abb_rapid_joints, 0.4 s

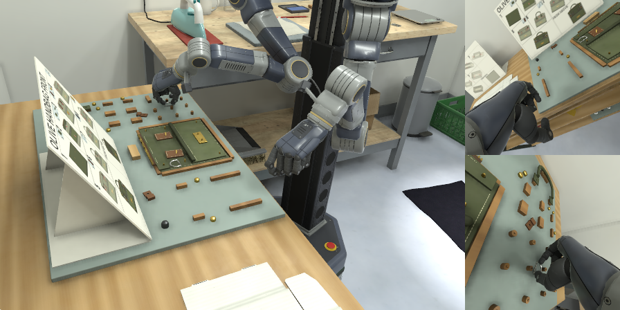R joints 95 -46 -80 117 -76 -71 9, 348 -286 26, -30 -28 -91, 69 -72 0, 8, tips 13 29 123, 16 59 124, 6 45 63, -10 43 56, -22 41 51. L joints 42 16 -19 120 27 -102 -24, 420 275 77, 0 0 -100, -97 26 0, 23, tips 17 -21 106, 17 -73 108, 6 -44 74, -10 -40 66, -21 -39 60. Torso joints 553. Base. Camera 1077 736 640, -60 -58 -55, -72 70 4
T_ROB_R: MoveAbsJ [95.2,-45.5,-80.1,116.9,-76.1,-70.7,8.9], vmax, fine, tool0;
T_ROB_R: g_MoveTo 7.7;
T_ROB_R: Set_thumb [13.0,29.3,123.3];
T_ROB_R: Set_index [16.5,59.4,123.6];
T_ROB_R: Set_middle [6.2,44.6,62.7];
T_ROB_R: Set_ring [-9.9,43.3,55.6];
T_ROB_R: Set_little [-21.8,41.3,50.9];
T_ROB_L: MoveAbsJ [41.6,15.8,-18.8,119.9,26.8,-101.6,-23.9], vmax, fine, tool0;
T_ROB_L: g_MoveTo 22.6;
T_ROB_L: Set_thumb [16.6,-20.9,106.1];
T_ROB_L: Set_index [16.7,-73.3,108.0];
T_ROB_L: Set_middle [6.4,-43.8,74.1];
T_ROB_L: Set_ring [-9.8,-40.4,66.1];
T_ROB_L: Set_little [-21.0,-38.9,59.7];
Set_torso [552.6];
Set_base [0.0,0.0,0.0];

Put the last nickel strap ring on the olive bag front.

T_ROB_R: MoveAbsJ [101.7,-44.7,-83.3,114.1,-74.4,-69.8,6.6], vmax, fine, tool0;
T_ROB_R: g_MoveTo 0.0;
T_ROB_R: Set_thumb [16.0,40.8,120.5];
T_ROB_R: Set_index [17.7,51.7,121.1];
T_ROB_R: Set_middle [6.1,44.4,63.4];
T_ROB_R: Set_ring [-10.0,43.6,55.3];
T_ROB_R: Set_little [-21.4,41.3,50.9];
T_ROB_L: MoveAbsJ [41.5,15.9,-18.8,119.9,26.8,-101.7,-23.8], vmax, fine, tool0;
T_ROB_L: Set_thumb [16.5,-21.0,106.1];
T_ROB_L: Set_index [17.1,-72.7,108.0];
T_ROB_L: Set_middle [6.5,-43.8,74.2];
T_ROB_L: Set_ring [-9.9,-40.5,66.2];
T_ROB_L: Set_little [-20.7,-38.8,59.6];
Set_base [0.0,-0.1,0.0];
